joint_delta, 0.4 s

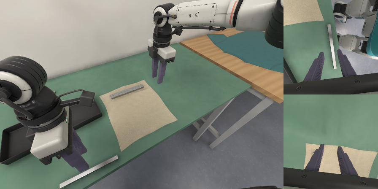R joints 109 14 -122 61 -60 77 -72, 583 -133 82, 0 0 -100, -94 -35 0, 40. L joints 113 48 -110 135 -68 75 11, 260 151 78, -20 -7 -98, -92 -34 21, 40. Torso joints 285. Base. Camera 148 -9 453, 67 -8 -74, -11 -99 0

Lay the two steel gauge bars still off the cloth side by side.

L427476449527382438556483 B500500500
